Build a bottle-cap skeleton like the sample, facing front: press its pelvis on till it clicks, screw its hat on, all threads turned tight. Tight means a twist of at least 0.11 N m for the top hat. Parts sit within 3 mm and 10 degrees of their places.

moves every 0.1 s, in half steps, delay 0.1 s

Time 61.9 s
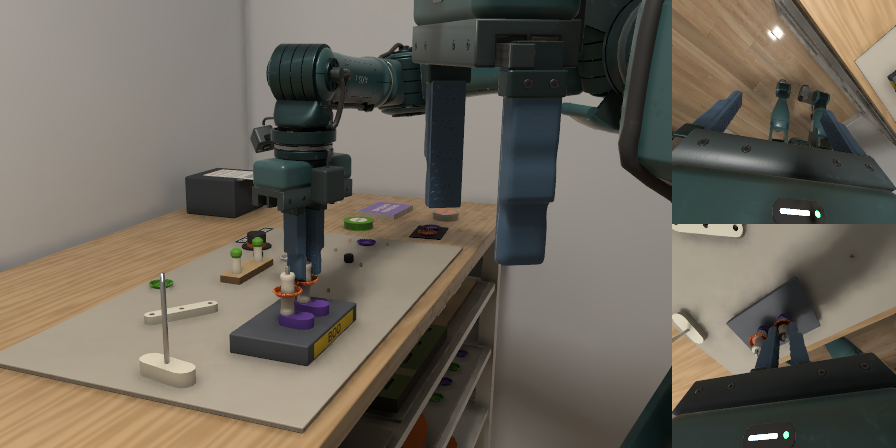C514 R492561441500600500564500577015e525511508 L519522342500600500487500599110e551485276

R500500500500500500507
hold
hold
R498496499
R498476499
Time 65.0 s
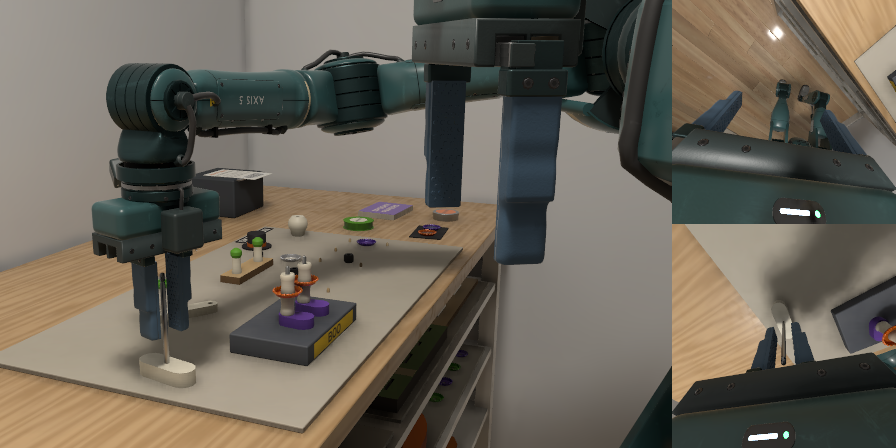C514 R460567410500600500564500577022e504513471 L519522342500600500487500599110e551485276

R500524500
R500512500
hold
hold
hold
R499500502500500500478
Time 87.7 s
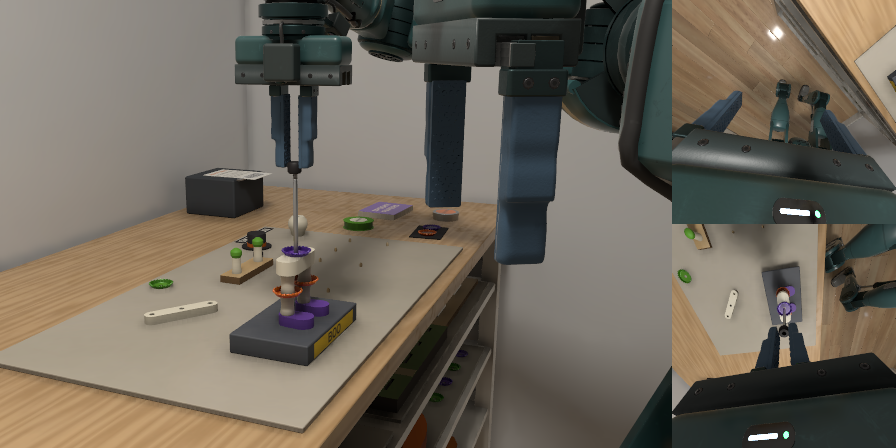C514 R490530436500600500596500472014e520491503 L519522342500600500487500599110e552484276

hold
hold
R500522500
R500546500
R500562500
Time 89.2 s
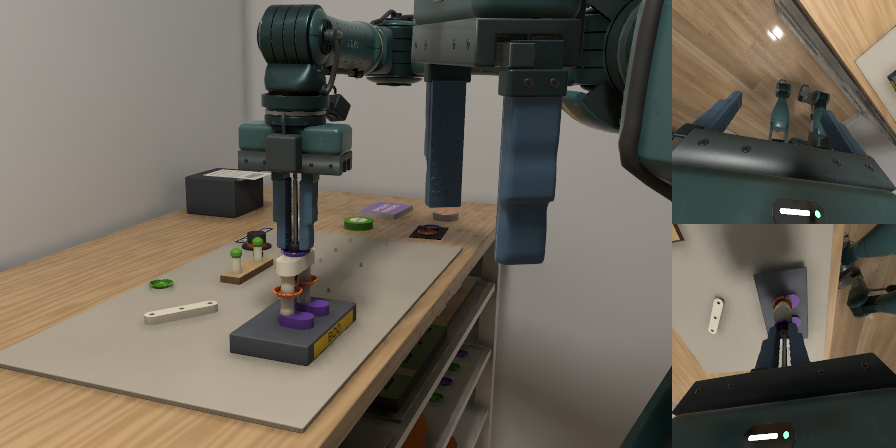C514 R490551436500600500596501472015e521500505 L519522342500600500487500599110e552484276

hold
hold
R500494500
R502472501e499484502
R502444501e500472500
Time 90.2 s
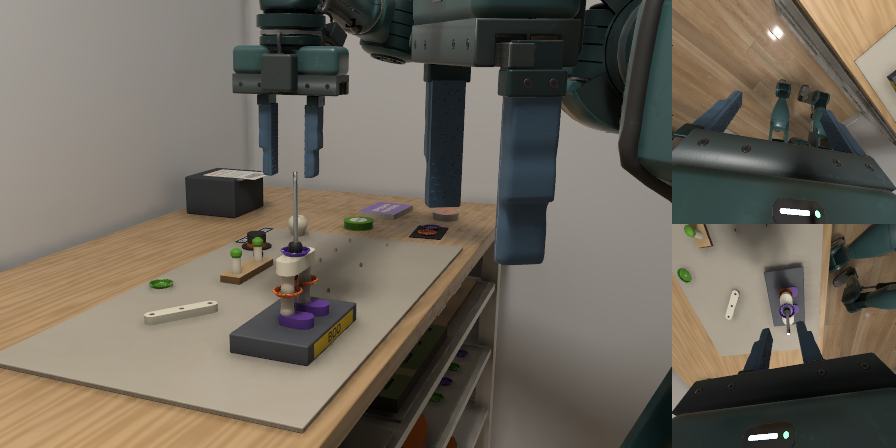C514 R488530437499600500596500473039e521492504 L519522342500600500487500599110e551485276

R417508573
R411550580
R415576574
R420590572502500501500
R422594570
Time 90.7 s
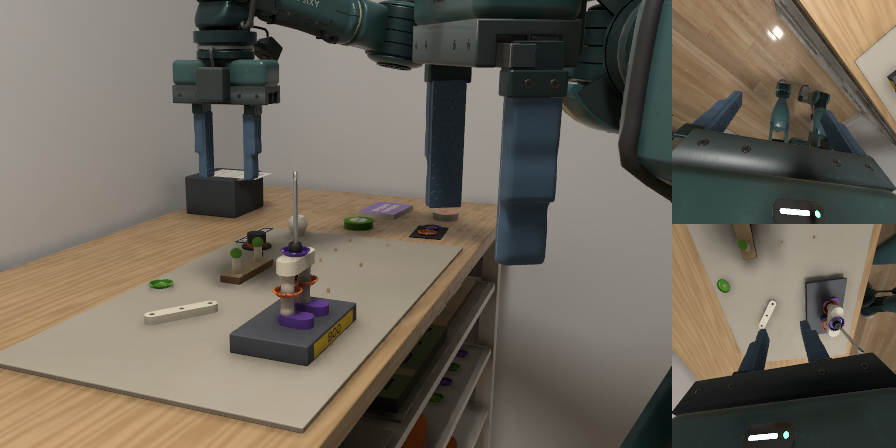C514 R468538455500600499596499473044e522494506 L519522342500600500487500599110e551485276

R423594568
R423590567
R429582560
R441570551
R455554539
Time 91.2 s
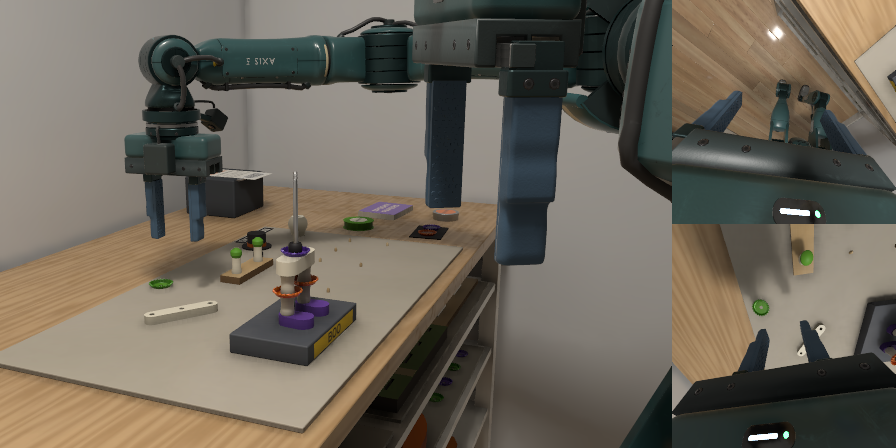C514 R449560472501600500596499473044e519502502 L519522342500600500487500599110e551485276

R466542529501500502500
R478526518
R489514509
R495506503
hold
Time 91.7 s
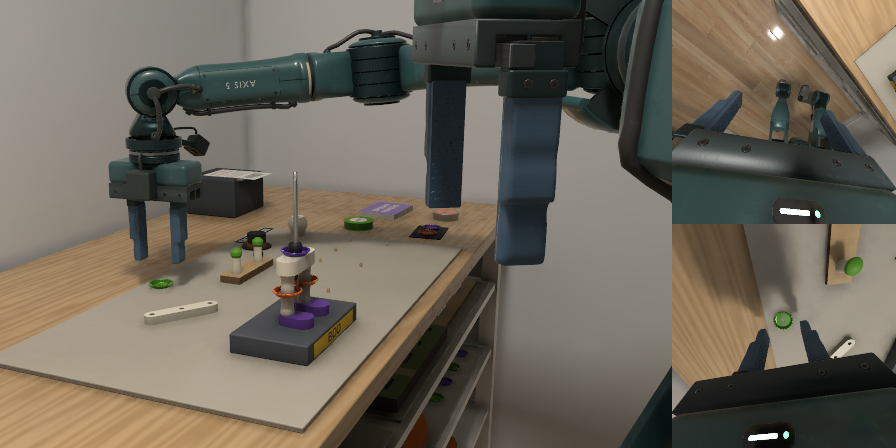C514 R443568478500600500596500473044e515506497 L519522342500600500487500599110e551485276

hold
hold
R500520500
R499540502
R499544502
R500532500
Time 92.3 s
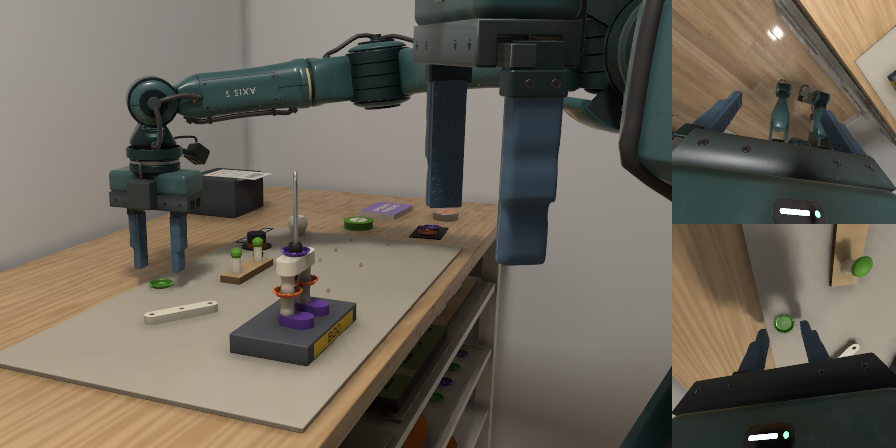C514 R442574478500600500596500473044e515509496 L519522342500600500487500599110e551485276

R501516498
hold
hold
R500500500500500500482
hold
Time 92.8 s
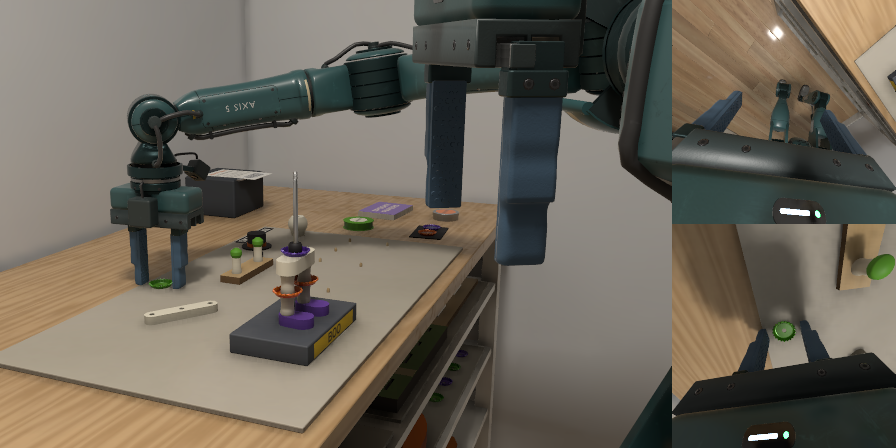C514 R442577478500600500596500473044e515509496 L519522342500600500487500599110e551485276

hold
hold
R500496500
R506474495500500500493
R514450488500500500504
R536428471
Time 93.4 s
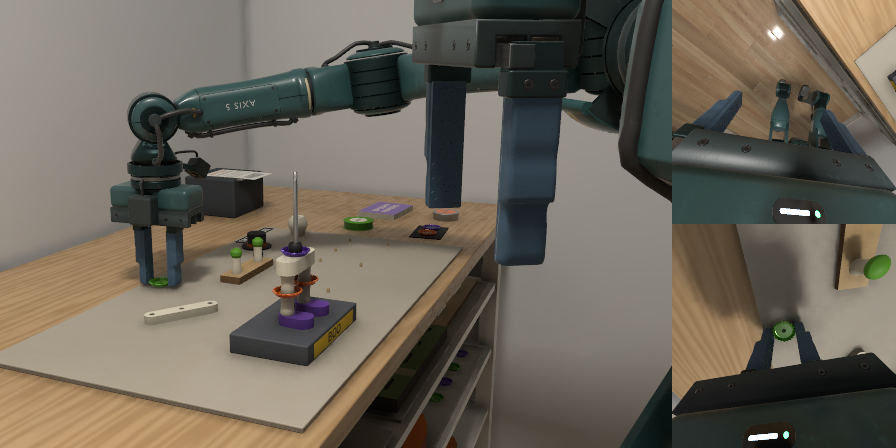C514 R443573477500600500596500473030e516507498 L519522342500600500487500599110e551485276

R556418452
R570414442e528462538
R576414437
R578414436
R578414436
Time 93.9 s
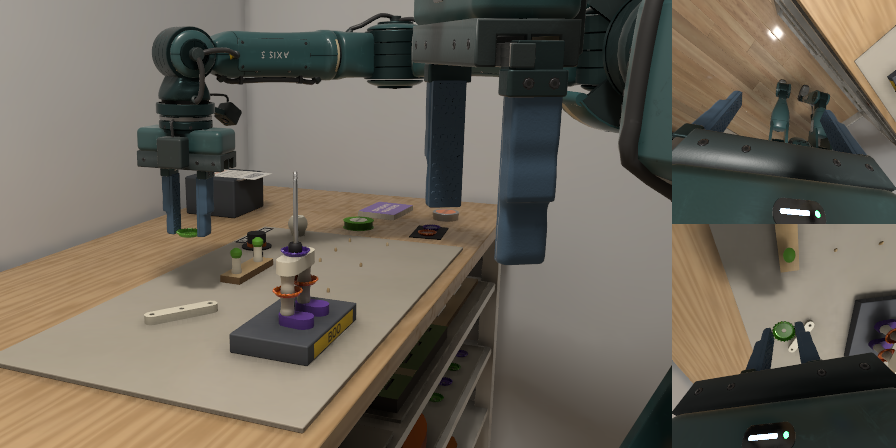C514 R457554466499600500596501473031e521500505 L519522342500600500487500599110e551485276

R578412436
R576414437
R573420439
R570432442
R564458446
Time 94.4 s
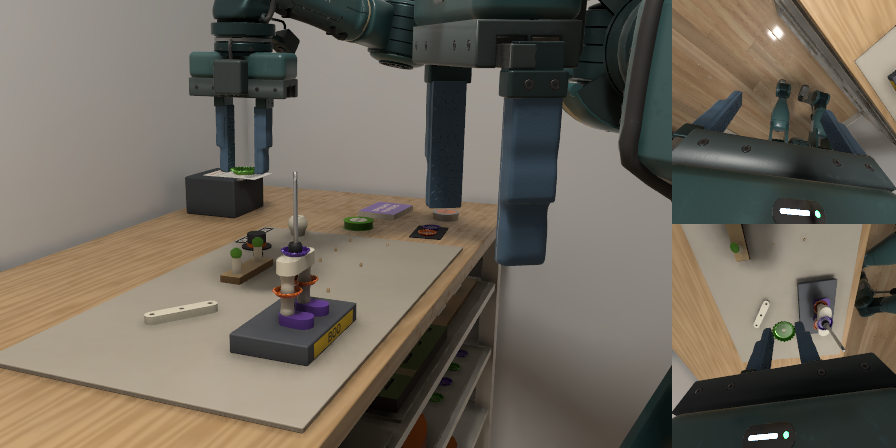C514 R477532450499600500596501473031e523493507 L519522342500600500487500599110e551485276

R554482452
R540496464e494488492
R528498477
R517498486
R509500492
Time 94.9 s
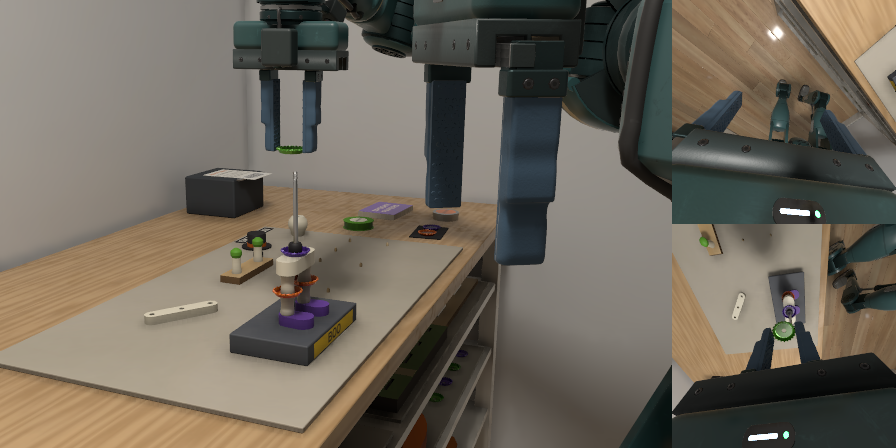C514 R489526439500600501596501473031e522489505 L519522342500600500487500599110e551485276

R503500497
hold
hold
R497510491
R495518482
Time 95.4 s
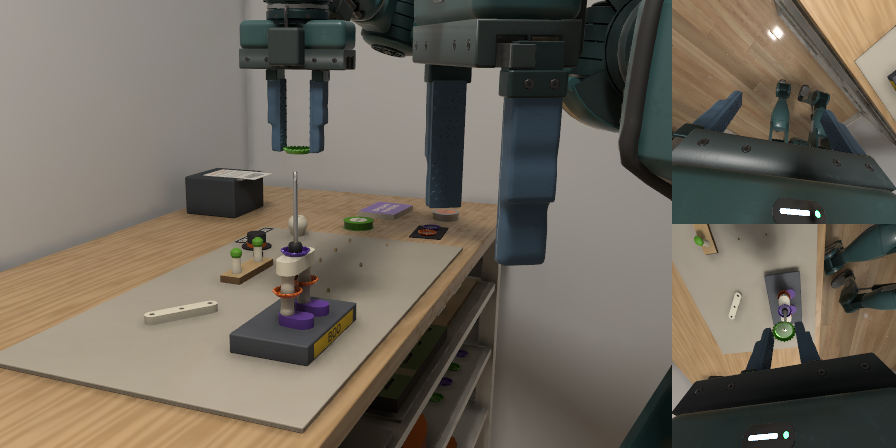C514 R491526438500600500596500473031e521489505 L519522342500600500487500599110e551485276

R496522484
R500518494
R500516500
R499514502
hold
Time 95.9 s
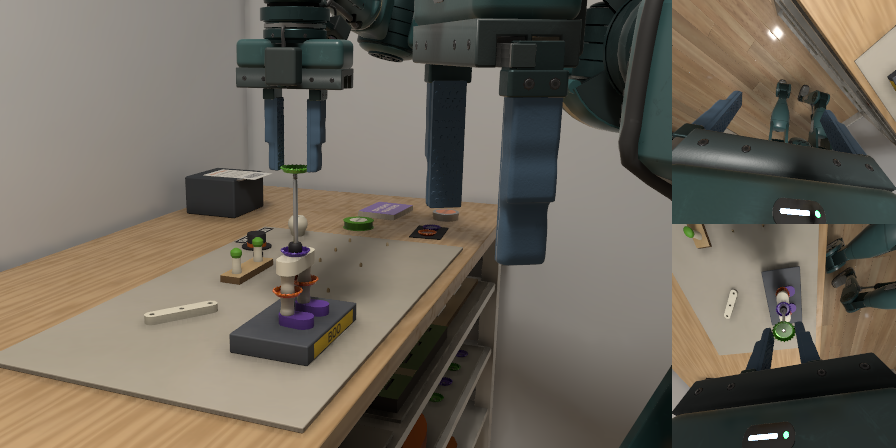C514 R490531436500600500596500473031e520491503 L519522342500600500487500599110e551485276

hold
hold
R500520500
R500540500
R500554500
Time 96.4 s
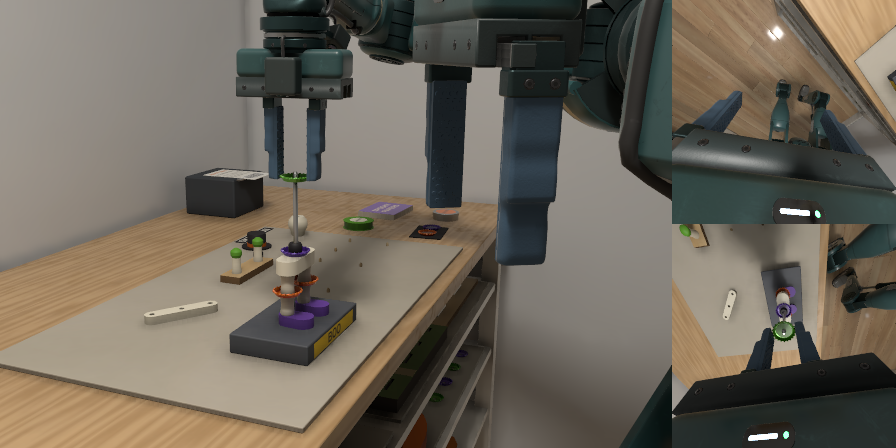C514 R490534436500600500596500473031e520492503 L519522342500600500487500599110e551485276

R500558500
R500554500
R500546500
R500534500
R500524500
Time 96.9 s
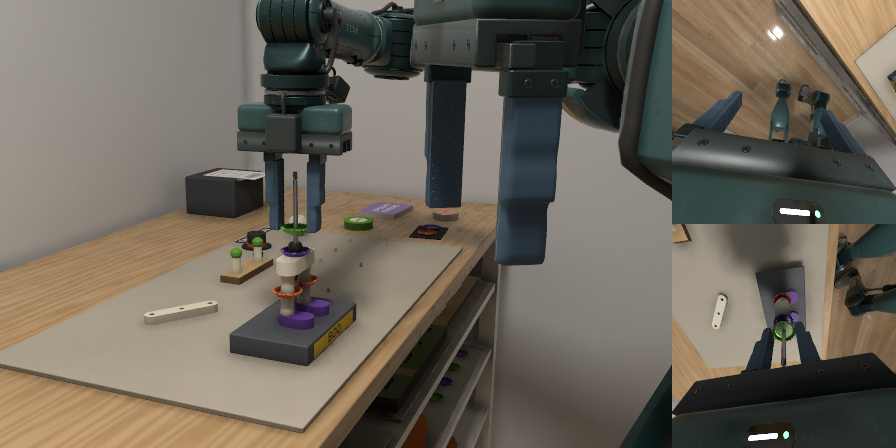C514 R490547436500600500596500473031e520498504 L519522342500600500487500599110e551485276

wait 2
R500500500
hold
R499500502500500500510
R499500502500500500507
hold
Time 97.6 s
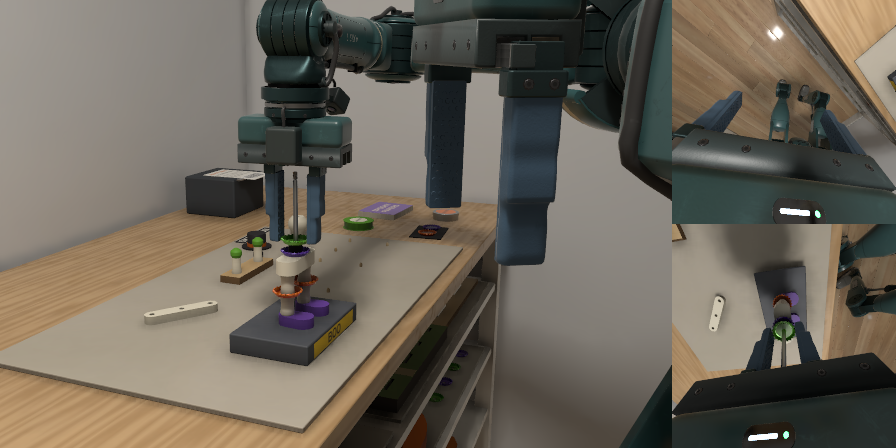C514 R490550436500600500596500473031e521499505 L519522342500600500487500599110e551485276

hold
R500496500
R500474500
R500446500
R501424498
R499416502500500500491e499460496
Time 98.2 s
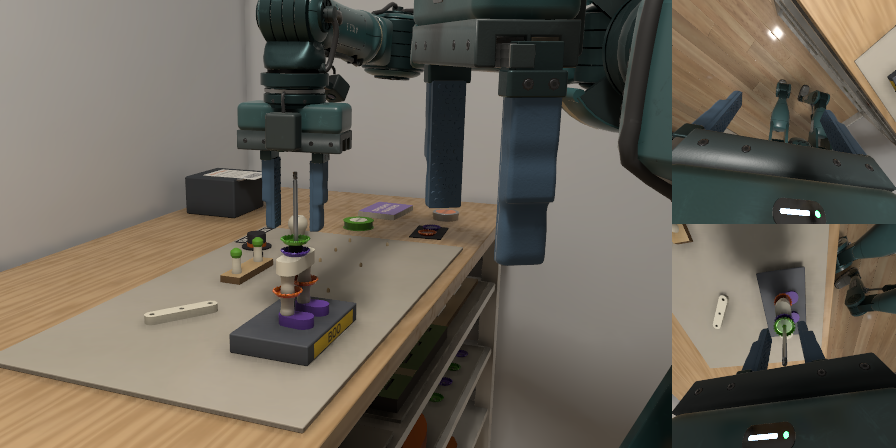C514 R490544436500600500596500473038e520497504 L519522342500600500487500599110e551485276

R496420520500502500500
R491434543
R482476578500504500500
R474520605501504498500
R471548617501504498500
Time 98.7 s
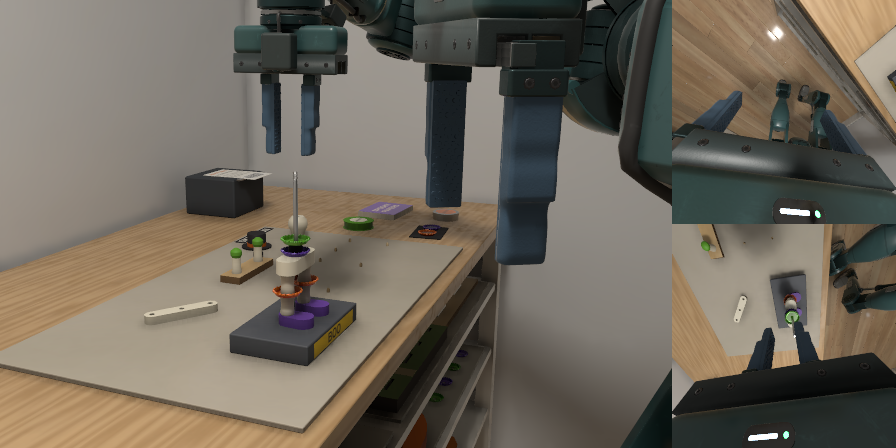C514 R488527444499600500596501471029e525491508 L519522341500600500487500599110e551485276

R471558617500504500500
R473564615500504500500
R474564613502504501500
R472564613502506501500e544510526
R472564613
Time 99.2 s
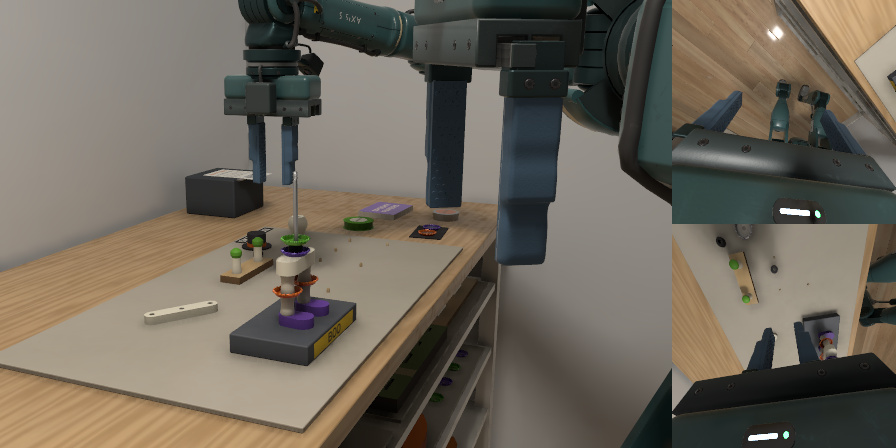C514 R480544477501600500594499467029e542498521 L519522342500600500487500599110e551485276

R472562613499504502500
R473562609501504502500
R477558596502504501500
R481556578502504501500
R486550552
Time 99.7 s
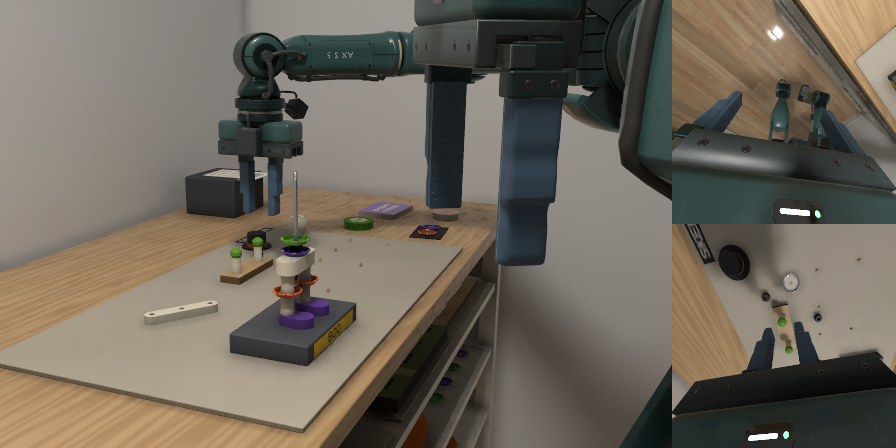C514 R474558503501600500593499464029e546500523 L519522342500600500487500599110e551485276

R491542531
R495530515
R498518508
R499508502
hold
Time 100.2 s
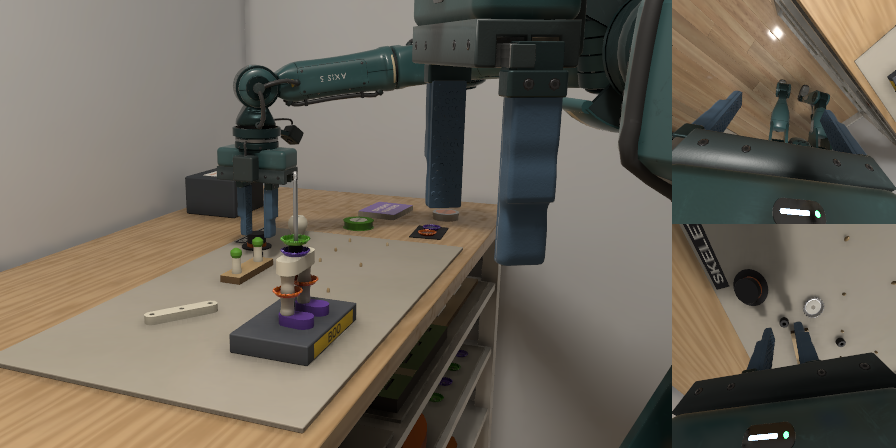C514 R472568511500600500593500463029e545502523 L519522342500600500487500599110e551485276

hold
R499518498
R499534498
R501536498
R500524500
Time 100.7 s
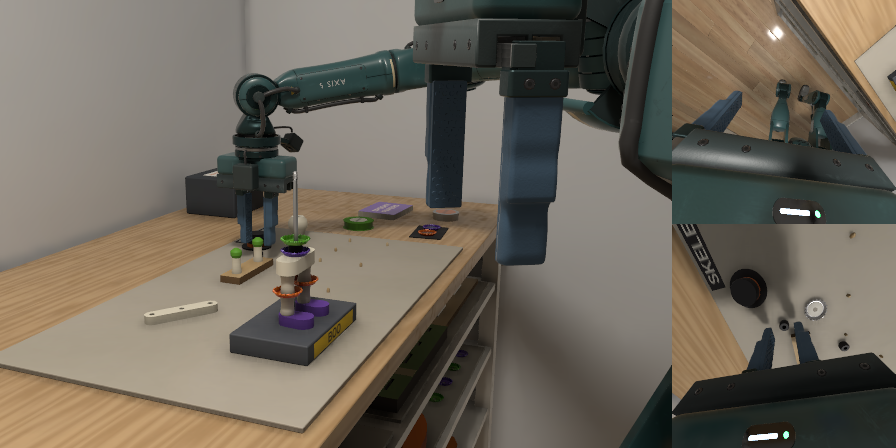C514 R472572511500600500593500463029e545503522 L519522342500600500487500599110e551485276

R500512500
hold
hold
hold
R500500500500502500481
hold
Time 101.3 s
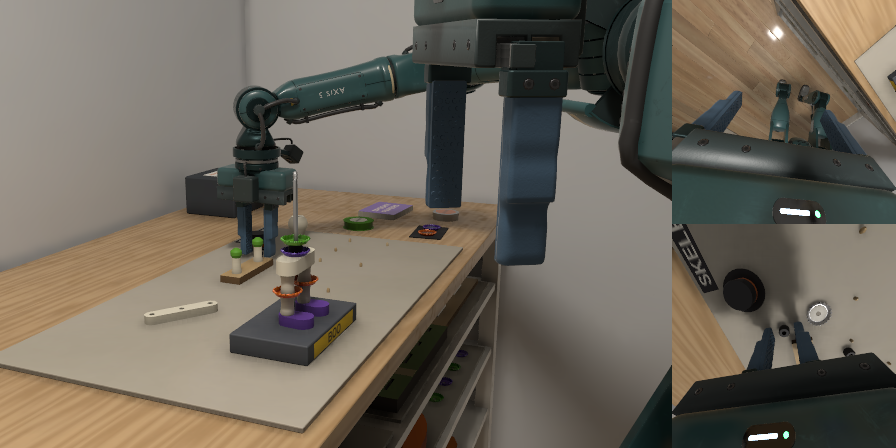C514 R472575511500600500593500463029e544504522 L519522342500600500487500599110e551485276

hold
hold
hold
hold
R500484500500500500495
R500458500
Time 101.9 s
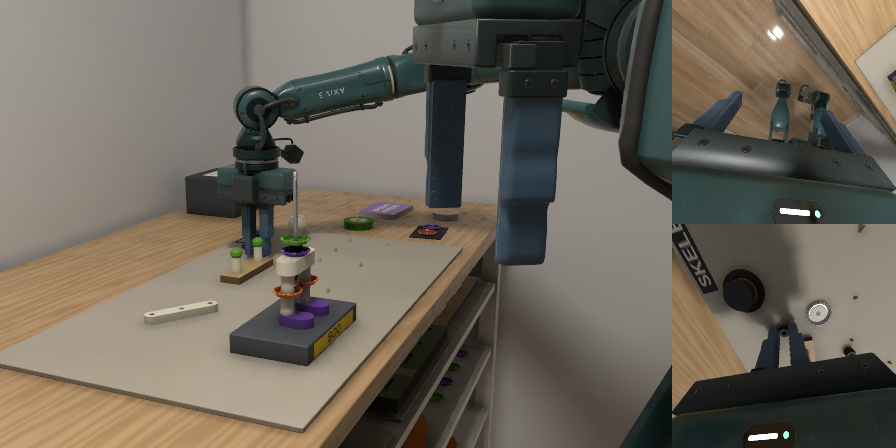C514 R472575511500600500593500462014e544504522 L519522342500600500487500599110e551485276

R503434490
R506422473498504499500
R512420445498508499500
R522428415500514500500
R529434392500518500500e490484497
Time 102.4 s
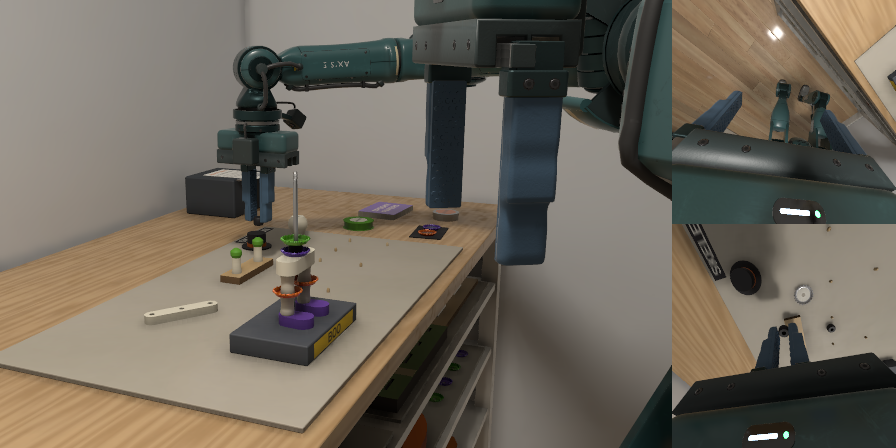C514 R473557503500600500591500459014e546500523 L519522342500600500487500599110e551485276

R529436383499518498500e480482490 Le499498502
R529436383499518498500
R529436383499518498500
R529434383498518499500
R529436383498518499500
